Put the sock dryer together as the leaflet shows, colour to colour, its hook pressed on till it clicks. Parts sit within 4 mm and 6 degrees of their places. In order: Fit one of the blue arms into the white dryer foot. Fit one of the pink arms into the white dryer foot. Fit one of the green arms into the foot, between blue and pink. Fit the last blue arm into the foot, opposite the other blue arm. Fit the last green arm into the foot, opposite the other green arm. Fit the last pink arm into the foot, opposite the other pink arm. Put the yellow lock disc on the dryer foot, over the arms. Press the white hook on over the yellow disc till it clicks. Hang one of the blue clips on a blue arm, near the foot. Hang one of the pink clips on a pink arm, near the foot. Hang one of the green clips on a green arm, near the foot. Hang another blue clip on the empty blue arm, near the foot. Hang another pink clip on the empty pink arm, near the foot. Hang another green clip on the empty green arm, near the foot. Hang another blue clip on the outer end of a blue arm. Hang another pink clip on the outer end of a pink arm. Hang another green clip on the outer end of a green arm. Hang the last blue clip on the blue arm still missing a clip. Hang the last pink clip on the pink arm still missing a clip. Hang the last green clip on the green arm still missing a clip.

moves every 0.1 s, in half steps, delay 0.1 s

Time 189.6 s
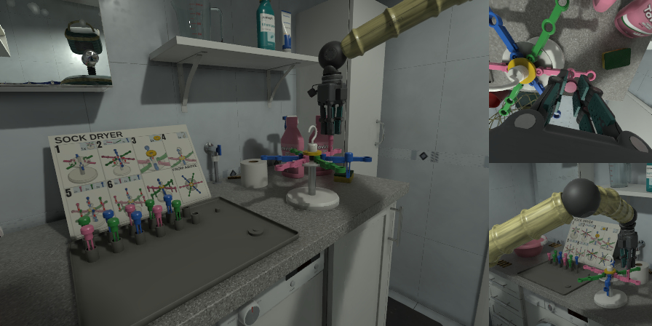C513 R572525452501600501588499548021e663425387

R500540498
R500530498e491502505
R500522498e491502505
R498516496
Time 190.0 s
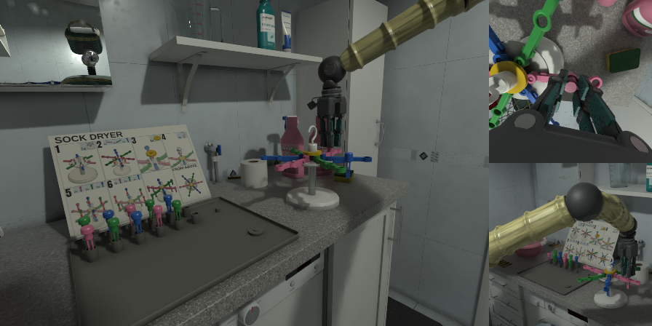C513 R572533452501600501588499548021e662426389

R498512496
hold
hold
hold
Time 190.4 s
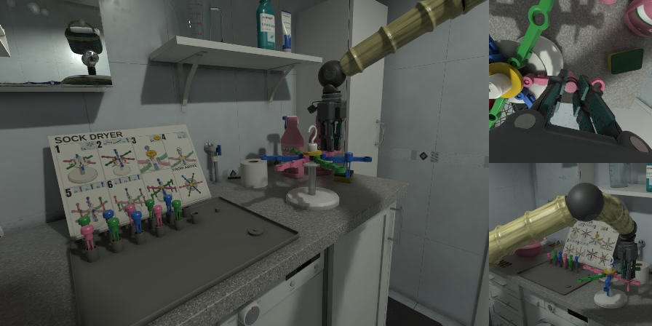C513 R572536452501600501588499548021e661427389

R498498496500500500511
hold
hold
hold
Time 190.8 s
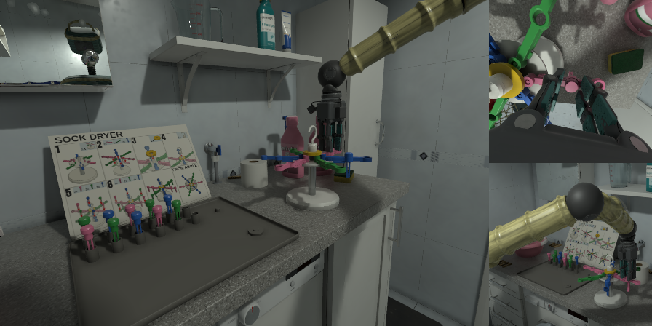C513 R572536452501600501588499548032e661427389

R500490500
R500472500
R482460504
R453460512
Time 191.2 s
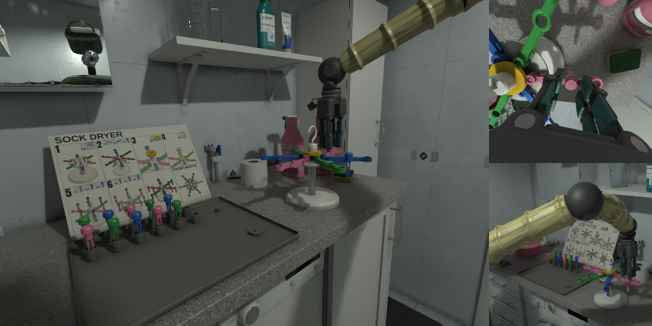C513 R571531452501600501588499548032e661425389

R421472514
R393484513
R377494503500502500500
R372498489
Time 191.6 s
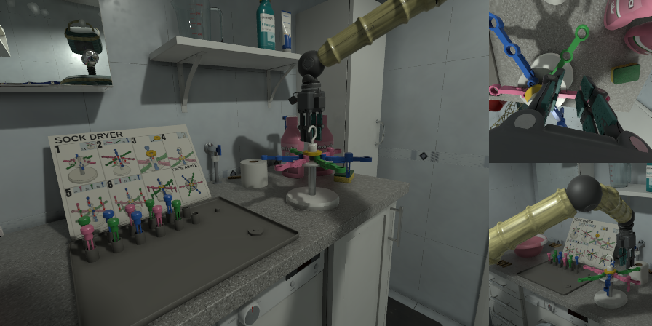C513 R549527455501600500588499548032e641422392

R374502475
R375506463
R380508454
R383510448500502502500
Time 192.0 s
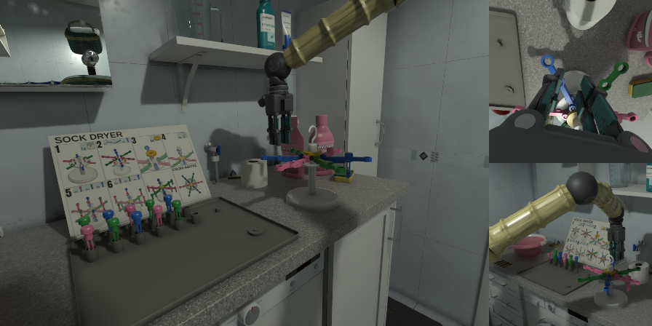C513 R522528448502600500588498547032e617422393

R386510441e408496489
R387512435e408496485
R389514431500500502500e411500482
R395516428
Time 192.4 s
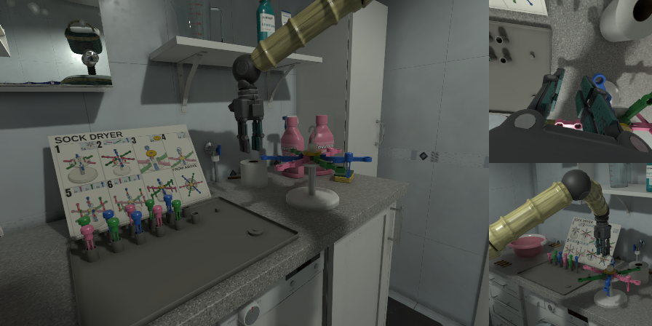C513 R497531435501600500589499546032e596422391

R396516424
R400518423500502502500
R400522419
R404522419
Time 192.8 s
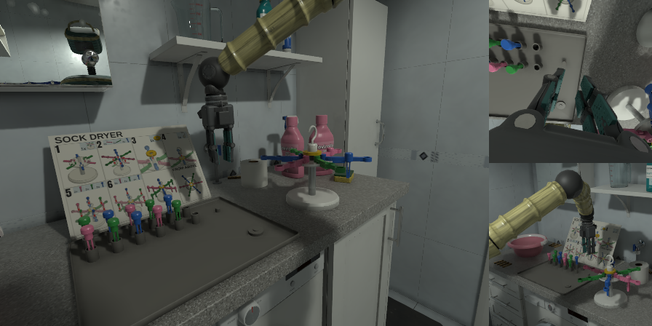C513 R475536418501600500589499546032e577424386

R410526418e418512468
R414530422e422516467
R427532432e432522472
R443536448498500502500e447524478
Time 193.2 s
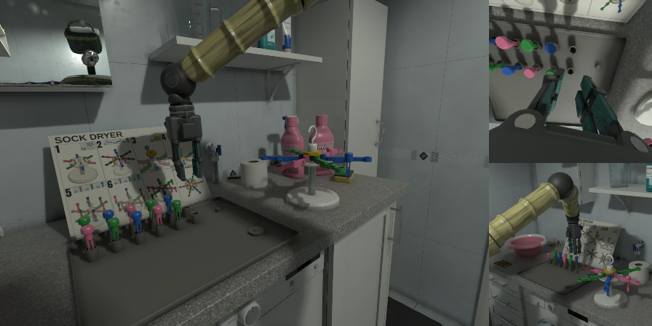C513 R456542401501600500589499546032e560428379

R464532466
R484528482
R495518493
R498510498
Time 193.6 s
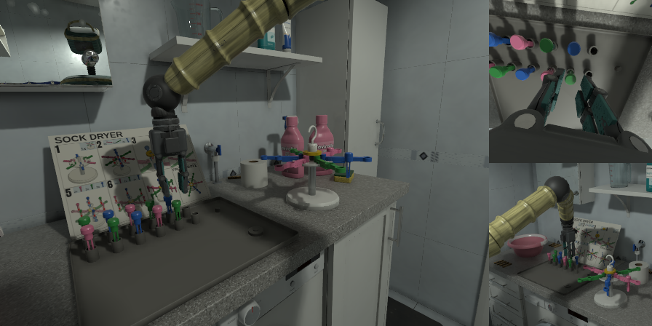C513 R451548396500600500589500546032e554432377

R500504500
R500502500
hold
hold
hold
